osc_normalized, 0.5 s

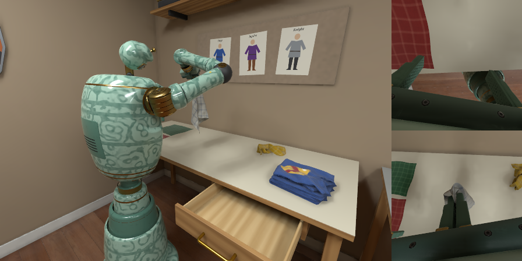R 493 -54 1266, 70 10 -71, 25 -96 12, 2. L 415 240 1010, -1 -2 -100, -26 -96 2, 108. Base. Camera -432 -850 1320, 72 63 -29, 65 -76 -1

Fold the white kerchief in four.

[0.000, 0.000, 0.000, 0.000, 0.000, 0.000, 0.94, 0.000, 0.000, 0.000, 0.000, 0.000, 0.000, -0.96, 0.253, 0.133, 0.002]
